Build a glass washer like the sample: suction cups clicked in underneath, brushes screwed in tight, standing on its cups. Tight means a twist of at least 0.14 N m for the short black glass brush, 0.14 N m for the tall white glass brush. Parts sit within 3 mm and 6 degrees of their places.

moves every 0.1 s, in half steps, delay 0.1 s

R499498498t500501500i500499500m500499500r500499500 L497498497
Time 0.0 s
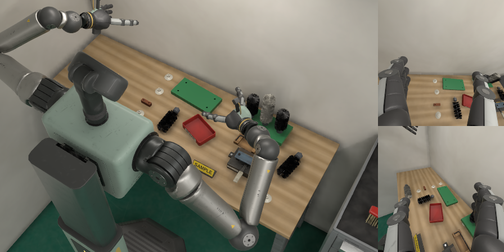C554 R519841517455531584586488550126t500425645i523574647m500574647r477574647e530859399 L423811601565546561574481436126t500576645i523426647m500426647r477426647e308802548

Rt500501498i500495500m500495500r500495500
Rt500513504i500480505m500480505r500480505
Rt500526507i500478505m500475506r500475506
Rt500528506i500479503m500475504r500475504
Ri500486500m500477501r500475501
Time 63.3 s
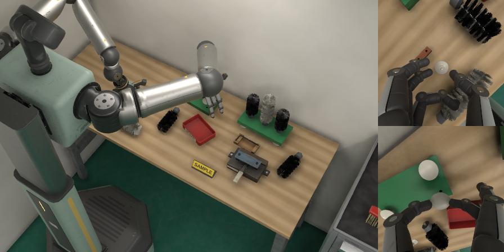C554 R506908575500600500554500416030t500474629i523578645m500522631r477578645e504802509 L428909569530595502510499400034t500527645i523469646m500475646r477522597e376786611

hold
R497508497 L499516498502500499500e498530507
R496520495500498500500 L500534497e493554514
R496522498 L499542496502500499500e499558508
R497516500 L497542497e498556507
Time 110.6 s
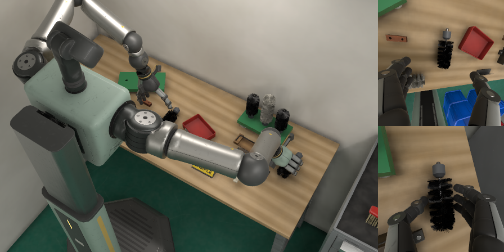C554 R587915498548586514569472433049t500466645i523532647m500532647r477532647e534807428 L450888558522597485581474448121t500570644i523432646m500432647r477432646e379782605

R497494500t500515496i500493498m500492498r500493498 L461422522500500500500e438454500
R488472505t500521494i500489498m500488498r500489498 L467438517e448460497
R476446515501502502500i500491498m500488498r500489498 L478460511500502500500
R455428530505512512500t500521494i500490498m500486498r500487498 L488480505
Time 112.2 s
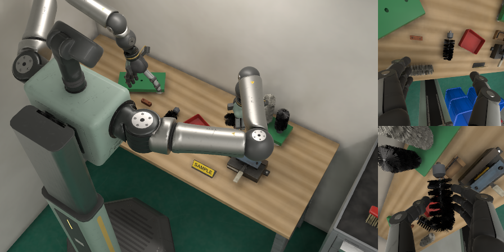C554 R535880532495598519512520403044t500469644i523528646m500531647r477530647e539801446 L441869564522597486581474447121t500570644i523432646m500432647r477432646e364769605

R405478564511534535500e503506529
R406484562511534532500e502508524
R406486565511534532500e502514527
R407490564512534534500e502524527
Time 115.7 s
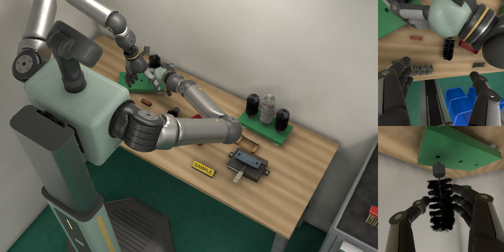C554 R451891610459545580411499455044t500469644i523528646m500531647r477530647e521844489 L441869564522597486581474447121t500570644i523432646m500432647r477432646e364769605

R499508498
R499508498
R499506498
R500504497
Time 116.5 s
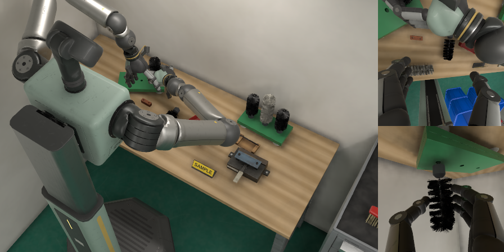C554 R450895610459543580411499455044t500469644i523528646m500531647r477530647e520847489 L441869564522597486581474447121t500570644i523432646m500432647r477432646e364769605

hold
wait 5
Rt500511498i500495499m500493499r500494499 Lt500495500i500504500m500503500r500504500
R499500498t500499500i500499500m500499500r500499500 Lt500491500i500508500m500507500r500508500
Ri500501500m500501500r500501500 Lt500489500i500510500m500510500r500510500
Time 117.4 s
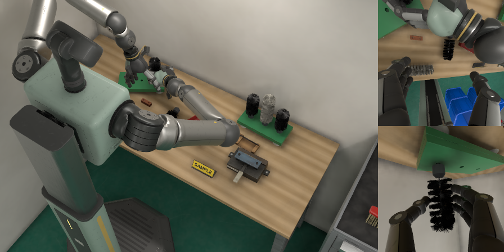C554 R450895610459543580411499455045t500468644i523528646m500531647r477530647e519847488 L441869564522596486581474447119t500569645i523433646m500432647r477433646e364769605

R499498498 Lt500490500i500511500m500510500r500510500
Rt500500499i500501500m500501500r500501500 Lt500493500i500511500m500510500r500511500
R502494496t500499500i500501500m500501500r500501500 L500502497t500494500i500511500m500511500r500511500
R516484479t500495500i500505500m500505500r500505500 L509518492t500494500i500511500m500511500r500512500
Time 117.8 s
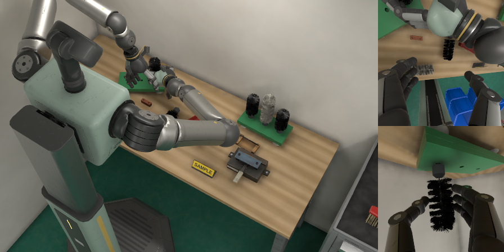C554 R450895610459543580411499455048t500466644i523530646m500532647r477532647e519847488 L441869564522597486581474447096t500558645i523446646m500444647r477445646e364769605

R536476459t500491501i500510500m500508500r500510500 L517538486t500493500i500506500m500510500r500505500
R565472441t500493501r500509499 L529558479t500492500i500505500m500505500r500505500
R588472430r500504499e549454421 L538572474t500491500m500504500r500503500
R600476430m500501500 L540578472t500501500m500502500
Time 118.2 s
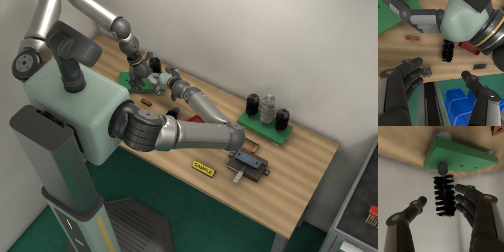C554 R458891602459543581411499455061t500460645i523537646m500539647r477540647e525843479 L445877562522596485581474448078t500551645i523456646m500456647r477455646e371774605

R601480434r500498500 L538578474t500494500i500506500m500506500r500506500
R602480439 L538580474502500499500t500499500i500501500m500501500r500501500
R604480440 L535578476t500496500e566554482
R602482439 L526558481502500499500t500494500i500502500m500502500r500502500e547540485
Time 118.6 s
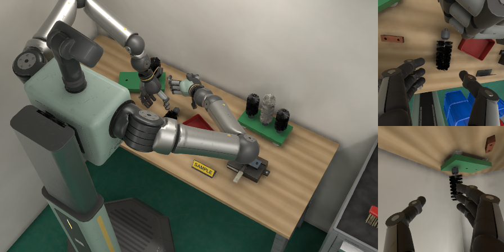C554 R481886588459543581411499455063t500459645i523540646m500540647r477540646e534832461 L454895556522597486581474447069t500547645i523460646m500460647r477459646e386787604

R598482440 L517536486t500497500i500499500m500499500r500499500
R574484452 L506518492
R547486469
R520494486
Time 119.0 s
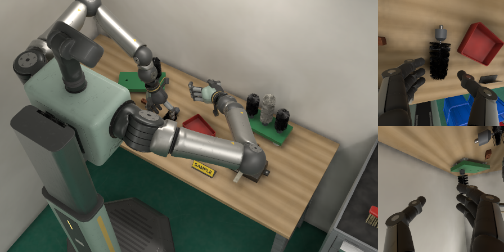C554 R502883575459543581411499455063t500459645i523540646m500540647r477540646e536823446 L459904553522597486581474447067t500543645i523459646m500459647r477459646e393793602

hold
hold
hold
hold
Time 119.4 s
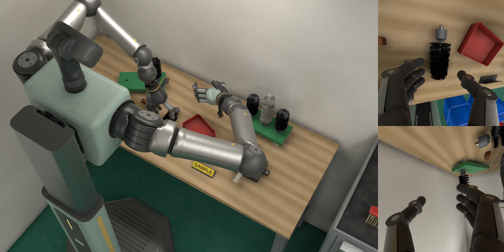C554 R505882574459543580411499455063t500459645i523540646m500540647r477540646e536822444 L459904553522597486581474447067t500543645i523459646m500459647r477458646e393794602

hold
R494500499
hold
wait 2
L502512496500502500500
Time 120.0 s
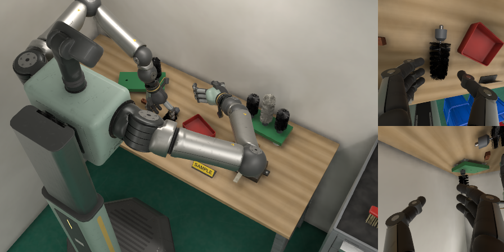C554 R504882574459543580411499455063t500459645i523540646m500540647r477540646e536822444 L459904553522597486581474447067t500543645i523459646m500459647r477458646e393793602

L508524494500504500500
R497498500 L505532496
L499534498
L497532500
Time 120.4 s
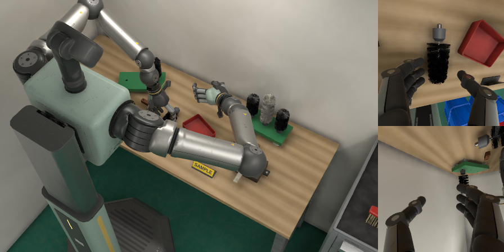C554 R504882574459543581411499455063t500459645i523540646m500540647r477540646e536822444 L460909552522597486580474446067t500543645i523459646m500459647r477458646e395797601

L497528500
L497522500
L497514500
L497506500
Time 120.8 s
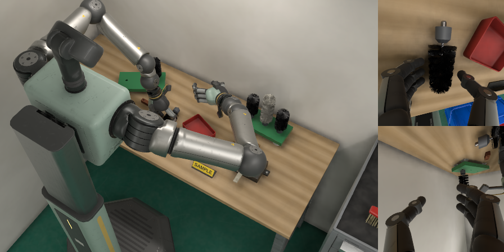C554 R504882574459543580411499455063t500459645i523540646m500540647r477540646e536822444 L460915552522597485580474446067t500543645i523459646m500459647r477458646e396802600

hold
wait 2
Lt500497500i500504500m500503500r500504500
Lt500493500i500507500m500507500r500507500
Lt500490500i500510500m500510500r500510500
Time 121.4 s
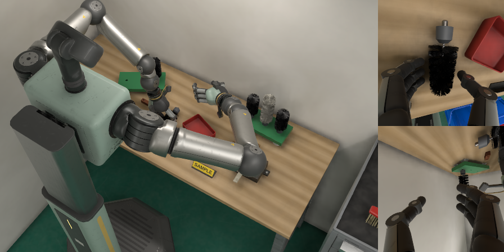C554 R504882574459543580411499455063t500459645i523540646m500540647r477540646e536822444 L460916552522597486580474446067t500543645i523459646m500459647r477459646e396802600

Lt500488500i500511500m500512500r500511500
Lt500492500i500506500m500506500r500506500
Lt500495499i500502500r500502500
Lt500487497i500505499m500505499r500504499
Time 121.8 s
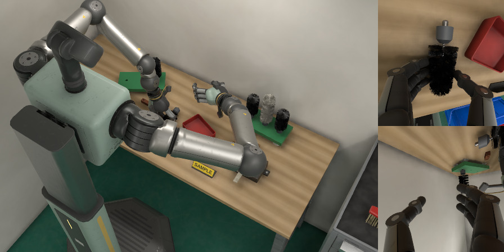C554 R504882574459543580411499455063t500459645i523540646m500540647r477540646e536822444 L460916552522597486580474446048t500534645i523468647m500469647r477469647e396802600

Lt500479494i500510498m500510498r500509498
L496484501t500479494i500511498r500510498
L492460506t500478493i500514497m500513497r500512497
L484434518496496501500m500514497r500513497
L471416534485488504500
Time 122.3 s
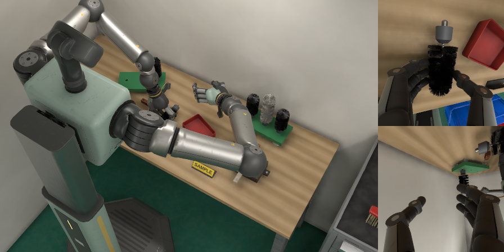C554 R504882574459543580411499455063t500459645i523540646m500540647r477540646e536822444 L459911553522597485580474446046t500532645i523469647m500469647r477469646e394800601

L460410549477482506500e418444529
L452414558471478509500e405454527
L449424563468474511500
L447434567466474510500
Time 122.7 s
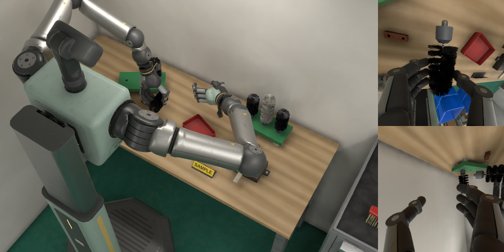C554 R504883574459543580411499455063t500459645i523540646m500540647r477540646e536822444 L451892564519594472588471464046t500532645i523469647m500469647r477469646e377788607

L446440573465474508500
L440450575465472511500
L440456578463472512500
L439464579462472511500
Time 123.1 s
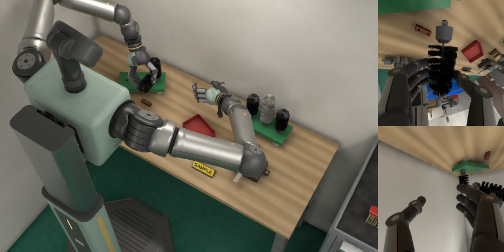C554 R504882574459543580411499455063t500459645i523540646m500540647r477540646e536822444 L439880580520586452596472490046t500532645i523469647m500469647r477469646e355786610

L437474581462470511500
L434486581463470512500
L434494580463470512500
L437504581462470511500
